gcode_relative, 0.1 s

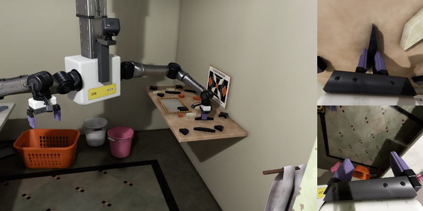R 378 -492 1131, 0 0 -100, 0 -100 0, 94. L 470 620 842, 0 0 -100, -78 62 0, 17. Base. Camera 1373 -891 1636, -62 69 -39, 73 69 6

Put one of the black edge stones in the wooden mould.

T2 G91 G1 X0.1 Y-0.1 Z7.9 A0.0 B0.0 C0.0 S8.3
